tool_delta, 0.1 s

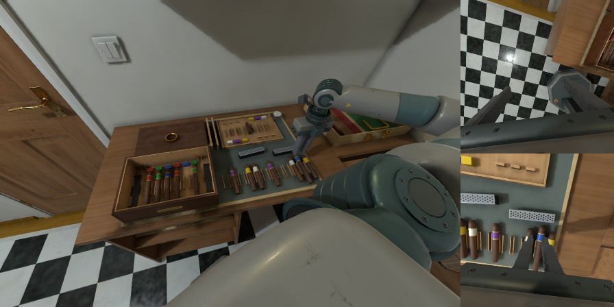R 286 528 447, -1 100 0, 98 1 21, 22. L -558 332 44, 0 100 0, 80 0 60, 128. Base. Head -37 50. Camera 1435, 0 77 64, 100 0 0

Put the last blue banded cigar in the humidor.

R500512511499500500500 L501500500 B500500500 E501500
